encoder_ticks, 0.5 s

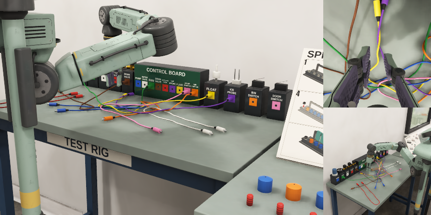R joints 31 106 -79 106 105 -93 55, 668 197 81, 7 3 -100, 37 -93 0, 24. Torso joints 618. Base. Camera -339 -953 394, 72 65 -26, 67 -74 1
2405,3253,1144,3253,3241,989,2673,24,618,0,0,2048

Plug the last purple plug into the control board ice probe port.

2423,3258,1116,3305,3265,1009,2907,18,619,0,0,2048
